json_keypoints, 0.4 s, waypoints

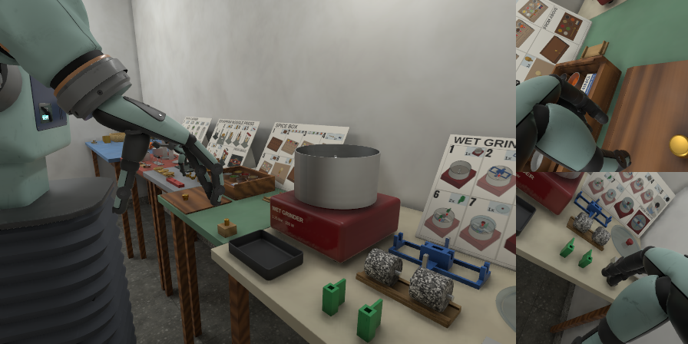R 310 -428 261, 0 0 -100, 100 0 0, 81, tips 13 -10 103, 18 89 104, 3 90 105. L 394 336 102, 2 -1 -100, -95 31 -2, 22, tips 13 -15 104, 13 -63 105, 5 -36 62. Base. Camera 312 -739 364, 31 92 -24, 95 -32 -2
{"right": {"points": [310.1, -428.2, 381.2, 259.5, -428.0, 261.3, 360.1, -428.0, 261.1], "thumb": [12.6, -10.3, 103.3], "index": [17.8, 89.0, 104.3], "middle": [3.4, 89.6, 105.3]}, "left": {"points": [392.5, 337.2, 222.0, 374.6, 342.5, 101.7, 414.0, 329.4, 102.4], "thumb": [12.7, -15.4, 104.3], "index": [12.6, -62.9, 105.5], "middle": [5.4, -36.2, 61.8]}, "base": [0.0, 0.0, 0.000]}

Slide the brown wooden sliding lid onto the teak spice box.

{"right": {"points": [310.2, -428.2, 381.2, 259.8, -428.0, 261.2, 360.4, -428.0, 261.1]}, "left": {"points": [366.2, 308.6, 171.2, 345.8, 312.7, 51.2, 386.6, 304.6, 51.2], "thumb": [12.8, -15.4, 104.4], "index": [12.5, -63.1, 105.5], "middle": [5.4, -36.2, 61.9]}, "base": [0.0, 0.0, 0.001]}
